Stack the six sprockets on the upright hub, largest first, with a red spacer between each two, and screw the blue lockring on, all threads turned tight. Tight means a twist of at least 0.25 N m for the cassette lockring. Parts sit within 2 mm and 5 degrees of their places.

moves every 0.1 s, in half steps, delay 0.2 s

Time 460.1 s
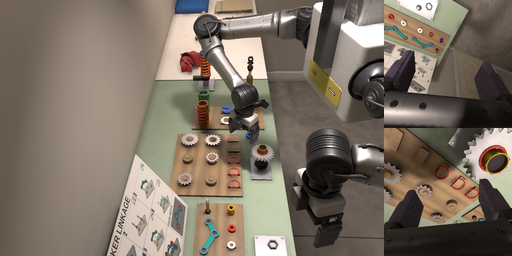C540 R529727507501600500568500427088e509649581 L552655356500600500519500402094e631623344

R406514556501510502500
R408518556501510502500
R407522554500510500500
R407528554500510500500
R411540553501512502500
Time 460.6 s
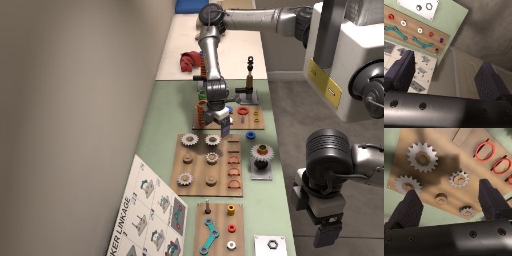C540 R504730522501600500562499421088e515647594 L552655356500600500519500402094e631623344

R418550549501512502500e502516501
R433560540500510500500
R446566530500508500500
R470560517500506500500
R486548508501504502500
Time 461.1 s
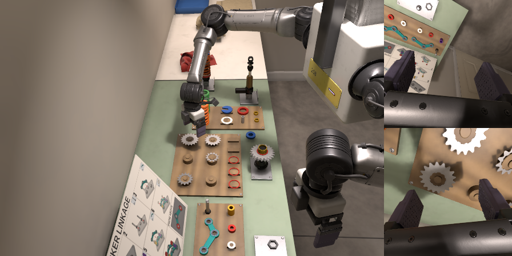C540 R486742533501600500555499416088e516653594 L552655356500600500519500402094e631623344

R494532502
R498524501501502502500
hold
hold
R500500500
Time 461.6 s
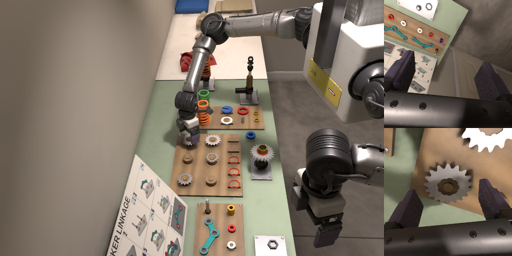C540 R483752535500600500552500415088e515658592 L552655356500600500519500402094e631623344

hold
hold
R500506500
R500512500499498498500
R500516500
R499514498
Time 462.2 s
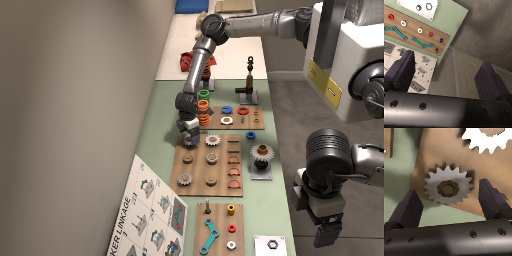C540 R482753535500600500552500415088e515658592 L552655356500600500519500402094e631623344

R500512500
R500508500
hold
hold
R500500500500500500476
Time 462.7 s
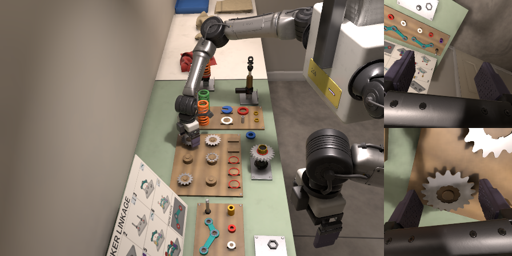C540 R482756535501600500553499415088e515660591 L552655356500600500519500402094e631623344

hold
hold
hold
hold
hold
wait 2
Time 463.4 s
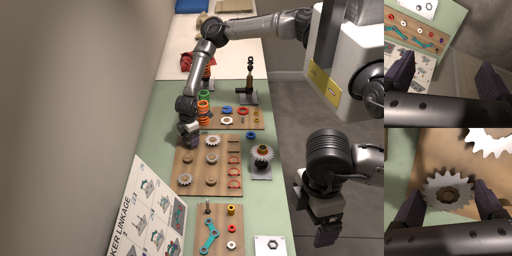C540 R482756535501600500553499415076e515660591 L552655356500600500519500402094e631623344

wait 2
R500490500
R501478498
R505460496
R514444492502502499500
R534430480501504498500
R556426465503504495500
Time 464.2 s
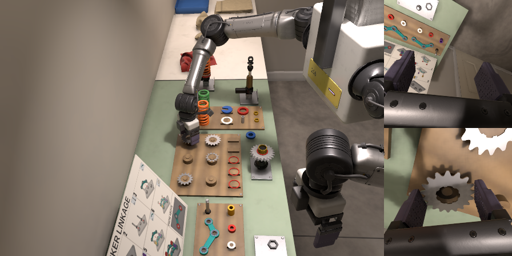C540 R484749534501600500552500415076e515656593 L552655356500600500519500402094e631623344

R575436455e493460498
R586448450501502498500e490470488
R591462447501504496500e491488482
R594472444503504495500e486498475
R595480441503504495500e483506461
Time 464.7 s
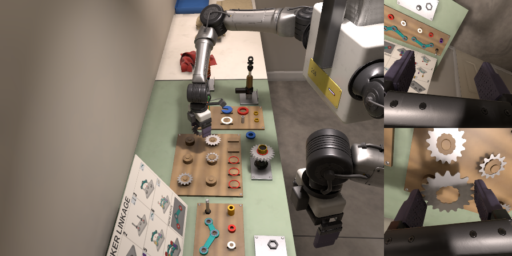C540 R503733523503600502549500413076e514648593 L552655356500600500519500402094e631623344

R596484443e481508456
R596486443501502496500e480510445
R598492442501502496500
R597496441501504496500
R596498443501504496500
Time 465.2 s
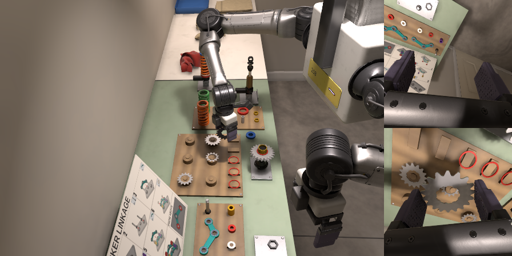C540 R525729509506600503547500412076e509650580 L552655356500600500519500402094e631623344

R590498445501504498500
R582502451501502498500
R566506460501502498500
R545510475501502498500
R523512487
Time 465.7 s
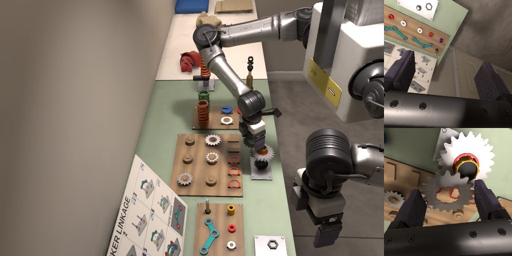C540 R548729495509600504545500411076e507659560 L552655356500600500519500402094e631623344

R511514495
R501510498
hold
R500500500
hold
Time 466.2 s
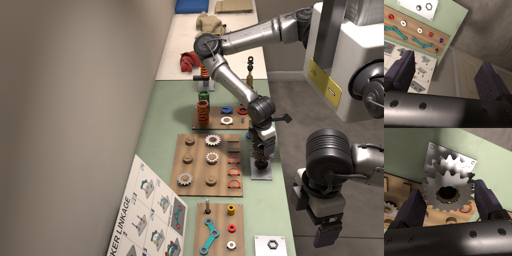C540 R553732493509599505544500410076e507662557 L552655356500600500519500402094e631623344

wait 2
R500504500
R500508500
hold
R500504500
R502502501
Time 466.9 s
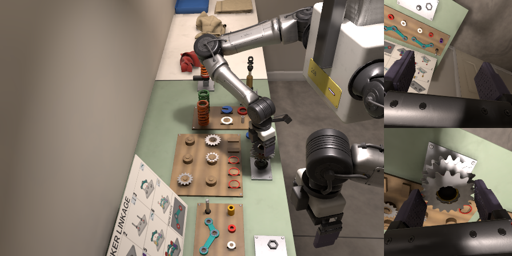C540 R553733493510599505544500410076e507663557 L552655356500600500519500402094e631623344

R505502503
R505502503497500503500
R502502501496500507500
R502504501495500512500
R502506499493500512500
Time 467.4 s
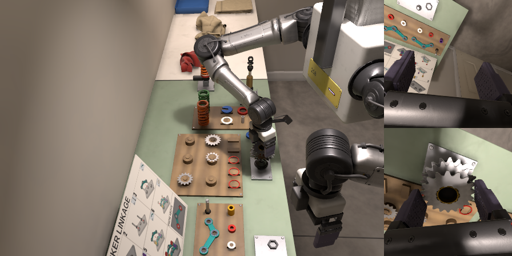C540 R553733493506600503544500410076e507664557 L552655356500600500519500402094e631623344

R500506500496500507500
R500506500499500502500
hold
hold
hold
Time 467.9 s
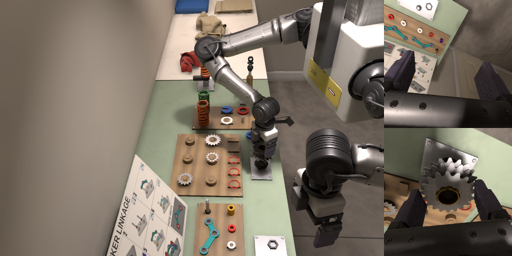C540 R553735493500600500544500410076e508665557 L552655356500600500519500402094e631623344

R500508500
R500514500
R500514500
R500510500500500500510
R500506500500500500508
hold
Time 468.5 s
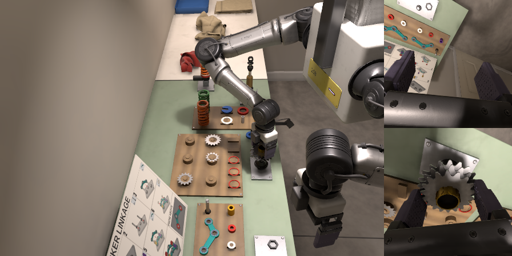C540 R553737493500600500544500410076e508666557 L552655356500600500519500402094e631623344

hold
hold
hold
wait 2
R498492499
R498482501500500500470
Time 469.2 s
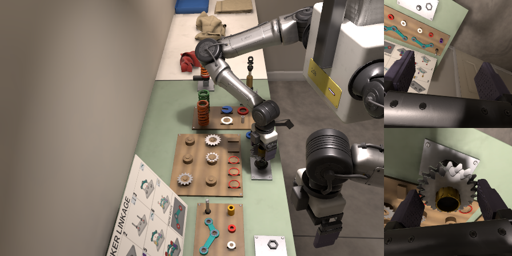C540 R553738493500600500544500410084e508667557 L552655356500600500519500402094e631623344

R498466501
R493458504500498500500
R470458511500494500500
R443464521500490500500e491442542
R423476529500488500500
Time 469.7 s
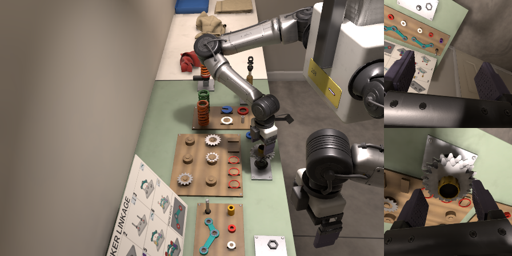C540 R551730494500600500546500411060e507660559 L552655356500600500519500402094e631623344

R413490531500486500500
R423506529500488500500
R440524522500490500500
R459554516500488500500
R472582510500486500500
